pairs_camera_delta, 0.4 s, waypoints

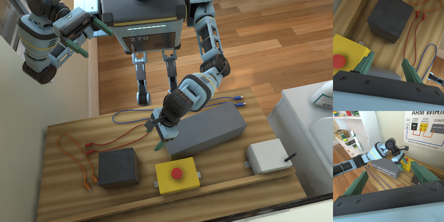R -221 -220 657, 81 59 2, -51 72 -47, 110. L -48 105 771, -42 61 67, -40 -79 47, 72. Base. Camera 869, -6 -51 -86

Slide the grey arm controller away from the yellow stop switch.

R: position x=+0 y=+0 z=+0 | L: position x=-3 y=+8 z=+6 rotation rx=-0.6 ry=+2.5 rz=+0.7
